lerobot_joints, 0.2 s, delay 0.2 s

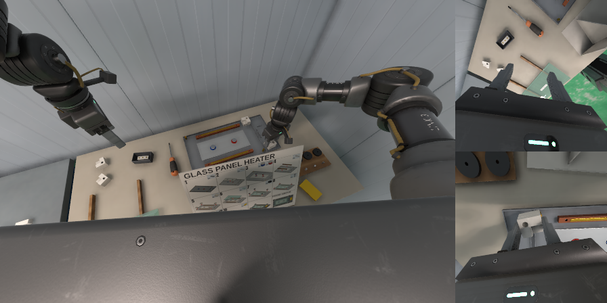R joints 81 32 -105 96 -71 -10 126, 505 -239 931, 0 0 -100, -45 89 0, 42. L joints 132 46 -120 135 -72 21 -57, 392 303 1198, 0 0 -100, -79 -62 0, 70. Torso joints 872. Base. Camera 117 -4 1550, 49 -3 -87, -6 -100 0
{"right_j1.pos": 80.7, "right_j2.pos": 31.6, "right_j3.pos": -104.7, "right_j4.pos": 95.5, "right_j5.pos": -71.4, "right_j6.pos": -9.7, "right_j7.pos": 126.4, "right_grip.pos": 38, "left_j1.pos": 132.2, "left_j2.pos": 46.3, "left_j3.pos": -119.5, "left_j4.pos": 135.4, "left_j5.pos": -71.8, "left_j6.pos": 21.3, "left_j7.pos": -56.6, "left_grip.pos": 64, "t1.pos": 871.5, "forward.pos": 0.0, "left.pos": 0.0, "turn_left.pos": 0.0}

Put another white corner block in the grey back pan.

{"right_j1.pos": 79.5, "right_j2.pos": 26.9, "right_j3.pos": -106.0, "right_j4.pos": 92.2, "right_j5.pos": -69.3, "right_j6.pos": -9.9, "right_j7.pos": 137.4, "right_grip.pos": 29, "left_j1.pos": 132.2, "left_j2.pos": 46.2, "left_j3.pos": -119.5, "left_j4.pos": 135.5, "left_j5.pos": -71.8, "left_j6.pos": 21.3, "left_j7.pos": -56.5, "left_grip.pos": 64, "t1.pos": 871.5, "forward.pos": 0.0, "left.pos": 0.0, "turn_left.pos": 0.0}
